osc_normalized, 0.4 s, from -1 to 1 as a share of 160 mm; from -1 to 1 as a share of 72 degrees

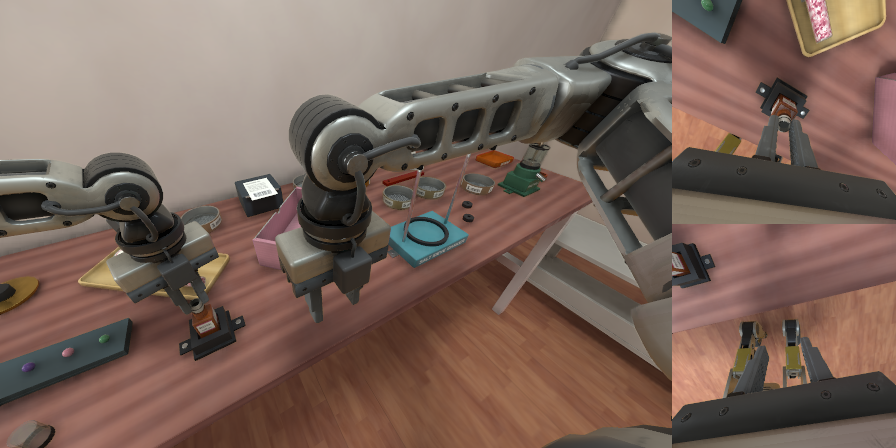R 300 -90 173, 0 0 -100, 18 -98 0, 43. L 420 111 109, 1 0 -100, 47 -88 0, 16. Base. Camera 121 -29 449, 74 -26 -61, -33 -94 0

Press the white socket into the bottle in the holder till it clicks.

[0.000, 0.000, 0.000, 0.000, 0.000, 0.000, 0.21, -0.001, -0.002, -0.069, 0.000, 0.000, 0.000, 1.00, 0.000, 0.000, 0.000]
